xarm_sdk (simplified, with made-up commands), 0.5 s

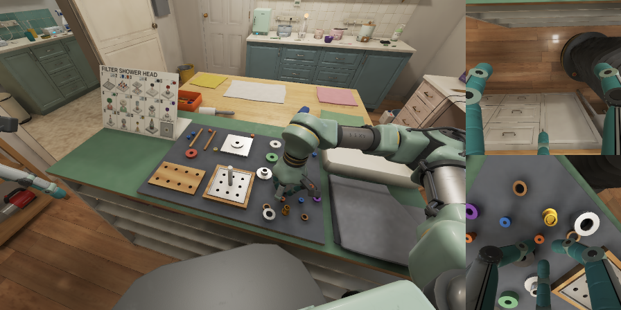R 382 -243 73, 0 0 -100, 30 96 0, 27, tips 0 -22 147, 18 11 146, -18 11 146. L 367 355 261, 0 0 -100, 0 -100 0, 142, tips 0 82 147, 71 -41 147, -71 -41 147. Base. Head -13 45. Camera 104 -18 557, 69 -16 -70, -22 -98 0
right.set_servo_cartesian([381.5, -243.2, 72.5, 179.9, 0.0, 162.8])
right.set_gripper_position(162)
right.move_thumb(0.0, -21.9, 146.6)
right.move_index(18.3, 10.9, 146.4)
right.move_middle(-18.3, 10.9, 146.4)
left.set_servo_cartesian([366.6, 355.3, 261.1, 179.9, 0.1, 0.0])
left.set_gripper_position(850)
left.move_thumb(0.0, 82.0, 146.6)
left.move_index(71.1, -41.0, 146.5)
left.move_middle(-71.1, -41.0, 146.5)
base.move(0.0, 0.0, 0.0)
head.move(-12.6, 44.6)

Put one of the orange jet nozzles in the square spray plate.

right.set_servo_cartesian([376.7, -251.5, 65.1, 179.9, 0.0, 162.2])
right.set_gripper_position(164)
right.move_thumb(0.0, -21.9, 146.2)
right.move_index(18.6, 11.2, 146.5)
right.move_middle(-18.6, 11.2, 146.5)
left.set_servo_cartesian([366.6, 355.4, 261.1, 179.9, 0.0, 0.0])
